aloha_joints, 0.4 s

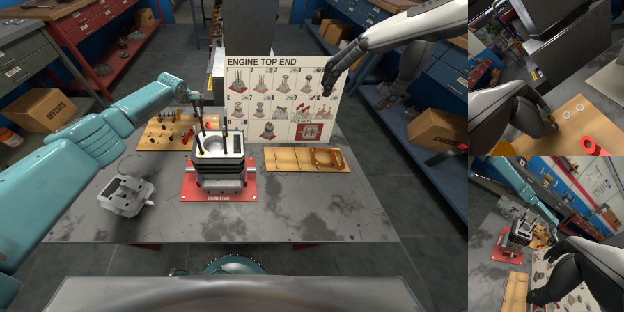R joints 131 68 -88 117 117 -73 -6, 432 -215 328, 0 0 -100, 50 87 1, 72, tips 15 3 125, 21 90 126, 4 90 126. L joints 82 14 -70 41 55 -48 32, 747 150 27, 0 -16 -99, -100 0 0, 12, tips 15 -27 125, 16 -66 126, 6 -43 75. Torso joints 213. Base. Head 0 55. Camera 181 0 495, 57 0 -82, 0 -100 0
[1.430, 0.241, -1.216, 0.709, 0.966, -0.836, 0.561, 0.13, 0.015, -0.027, 0.125, 0.016, -0.066, 0.126, 0.006, -0.043, 0.075, 2.279, 1.181, -1.530, 2.051, 2.050, -1.267, -0.101, 0.75, 0.015, 0.003, 0.125, 0.021, 0.090, 0.126, 0.004, 0.090, 0.126, 0.213, 0.000, 0.000, 0.000, 0.001, 0.959]

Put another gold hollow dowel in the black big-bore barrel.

[1.430, 0.242, -1.217, 0.711, 0.965, -0.837, 0.563, 0.03, 0.015, -0.033, 0.125, 0.016, -0.059, 0.126, 0.006, -0.043, 0.075, 2.279, 1.181, -1.530, 2.051, 2.050, -1.267, -0.101, 0.75, 0.015, 0.003, 0.125, 0.021, 0.090, 0.126, 0.005, 0.091, 0.126, 0.213, 0.000, 0.000, 0.000, -0.001, 0.960]
